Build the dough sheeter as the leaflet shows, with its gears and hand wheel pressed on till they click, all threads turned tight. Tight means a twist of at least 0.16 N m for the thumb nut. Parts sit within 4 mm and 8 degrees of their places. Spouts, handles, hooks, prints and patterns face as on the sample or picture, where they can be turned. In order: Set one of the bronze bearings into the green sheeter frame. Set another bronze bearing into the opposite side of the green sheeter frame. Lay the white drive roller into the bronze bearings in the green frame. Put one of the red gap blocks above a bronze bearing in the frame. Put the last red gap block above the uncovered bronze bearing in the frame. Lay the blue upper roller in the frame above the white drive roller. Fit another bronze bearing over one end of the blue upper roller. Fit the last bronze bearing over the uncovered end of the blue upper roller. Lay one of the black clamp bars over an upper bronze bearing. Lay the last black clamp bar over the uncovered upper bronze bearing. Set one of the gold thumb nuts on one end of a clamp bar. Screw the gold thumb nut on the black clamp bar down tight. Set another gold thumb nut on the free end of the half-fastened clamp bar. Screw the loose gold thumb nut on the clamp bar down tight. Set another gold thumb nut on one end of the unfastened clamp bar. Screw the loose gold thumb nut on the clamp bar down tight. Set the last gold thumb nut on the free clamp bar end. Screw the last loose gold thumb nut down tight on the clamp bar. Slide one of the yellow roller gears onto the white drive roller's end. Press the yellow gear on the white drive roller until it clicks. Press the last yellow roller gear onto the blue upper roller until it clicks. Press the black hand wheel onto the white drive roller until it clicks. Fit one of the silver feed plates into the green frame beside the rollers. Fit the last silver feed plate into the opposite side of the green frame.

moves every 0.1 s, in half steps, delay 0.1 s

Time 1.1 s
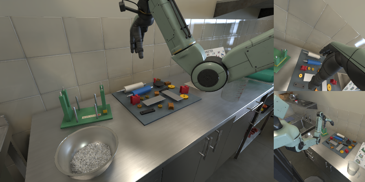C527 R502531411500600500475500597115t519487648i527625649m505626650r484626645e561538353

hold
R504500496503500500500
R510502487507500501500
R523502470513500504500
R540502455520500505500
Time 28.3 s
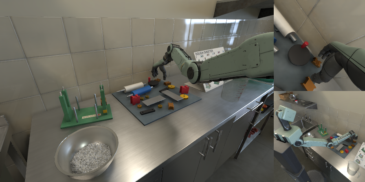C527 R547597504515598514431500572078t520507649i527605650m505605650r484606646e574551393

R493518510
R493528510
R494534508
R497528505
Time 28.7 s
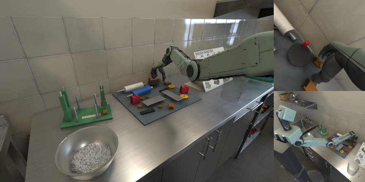C527 R546601506515598514431500572079t519507649i527605650m505605650r484606646e573549394

R500528500
R500530500t501506500i500496500m500497500r500497500
R502530501500498500500t502510500i500492500m500493500r500493500
Rt502514501i500489500m500490500r500490500
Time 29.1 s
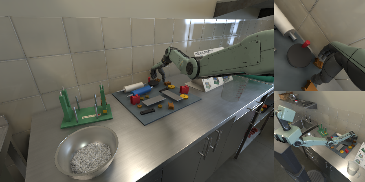C527 R545602506516598514431501572078t517505648i527603650m505602650r484604646e572546395

Rt502515501i500489500m500489500r500489500
Rt504512501i500494500m500489500r500489500
Rt501509500i500503500m500497500r500493500
Rt500509500m500503500r500503500
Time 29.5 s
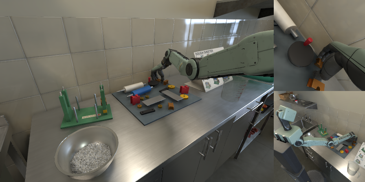C527 R545605507516598514430501572050t519522649i527592650m505590650r484591646e573547395

Rt500509500
Rt500510500
Rt500499500i500499500m500499500r500499500
Rt501507498i500492500m500494499r500498500
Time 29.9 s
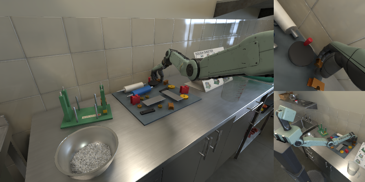C527 R545605507515598515430500572044t519533649i527597650m505594650r484595646e573548395

Rt500499500i500499500m500499500r500499500
Rt500502500i500497500m500497500r500496500
Ri500496500m500495500r500493500
Rt500502500i500491500m500491500r500490500
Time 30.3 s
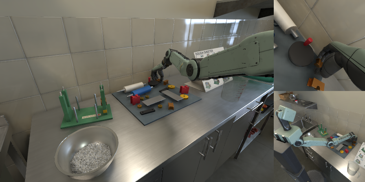C527 R545605506515598515430500572040t520533648i527593650m505590650r484592646e573548395

Ri500490500m500489500r500489500
Rt500502500i500489500m500502500r500489500
Rt500502500i500489500r500494500
R500500500t500502500i500495500r500496500
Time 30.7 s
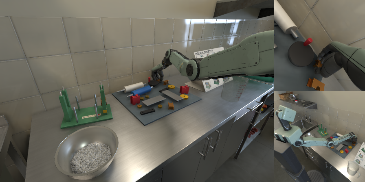C527 R545605507515598515430500572029t520535649i527581650m505584650r484579646e573548395

Rt501508498i500496499m500495499r500498499
R500500500t502524492i500489496m500488498r500496499
Rt504537485i499481493m500485496
Rt504537484i499478492m500489497r500495499
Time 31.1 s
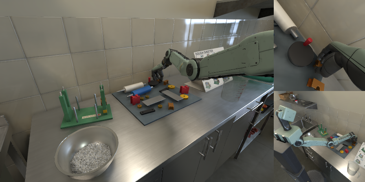C527 R545605507515598515430500572023t520538648i527580650m505579649r484577645e573548395

Rt504535485i499474491m500492498r501494498
Rr501494498
Rt503533486i500474491m501493498
Rt502530488i500476492m501494498r500496499
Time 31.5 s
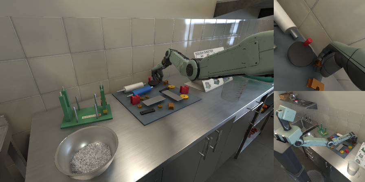C527 R545605507515598515430500572020t521539647i527581650m505577648r484575645e573548395

Rt502528489i500477492m501495498
Rt501526490i499479493r500497499
Rt500513496i499489497m500498499r500498500
Rt500501500i499500500m499500500r501500500
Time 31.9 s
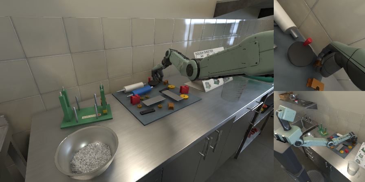C527 R545605507516598515430500572021t521539648i528581650m506577648r484575645e573548395

Rt500499500i500501500m500501500r500501500
hold
Rt500500499i501501500m500502500r500502500
Rr500503500
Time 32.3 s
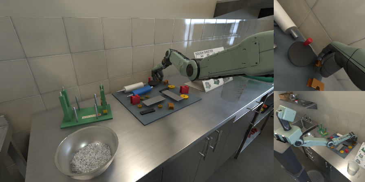C527 R545605507516598515430500572025t521536648i527583650m505578648r484575645e573548395

Rt500496500i500505500m500506501r500507501
Rt499488500i500507499m500510501r500514501
Rt499487501
Rt499492501i500502500m500505501r500507500
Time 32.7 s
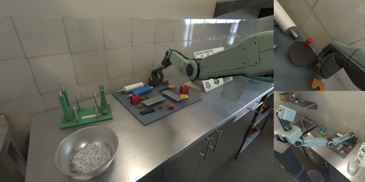C527 R545605507515598515430500572038t520530648i528588650m505586649r484586646e573548395

Ri499499501r500501500
Ri499498500r500499500
Rm500499500
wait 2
R500500500498502503500
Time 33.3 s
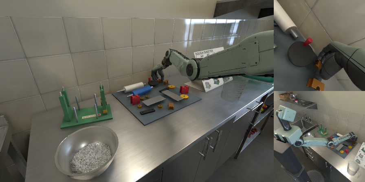C527 R545605507515598515430500572044t519524649i527588650m505588650r484589645e573548395

R502500501497502508500
R502498504495502514500
R502498504495504518500
R502498504498504520500
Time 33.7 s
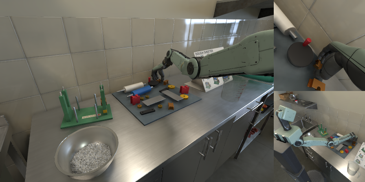C527 R545605507510599512431498573044t519524649i527588650m505588650r484589645e574546396

R502500504498504520500
R502502504494502515500
R502500504492502511500
R502498501
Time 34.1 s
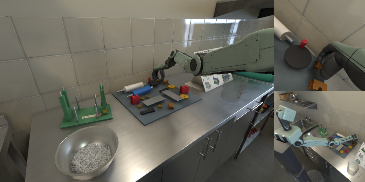C527 R545605508496600509434491574044t519524649i527588650m505588650r484589645e578542398

hold
hold
Rt500502500i500499500m500498500r500498500
Rt500505500i500496500m500495500r500495500
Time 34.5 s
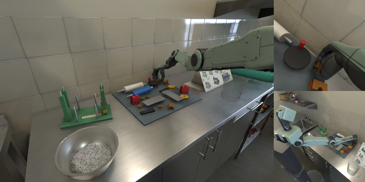C527 R545605508494600507435491575044t519524649i527588650m505588650r484589645e579538400

Rt500509500i500492500m500492500r500491500
Rt500511500i500490500m500490500r500490500
Rt500504500i500494500m500495500r500495500
Rt500498500i500496500m500495500r500495500
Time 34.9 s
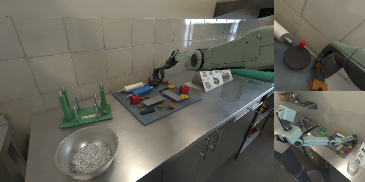C527 R545605508494600507435491575029t520532649i527580650m505580650r484580646e579538400

Rt500507498i500497499m500499499r500495500
Rt502523493i500489497m500494498
Rt504537486i500483494m500492496r500495498
Rt503536486i500481493m500491496r500494498
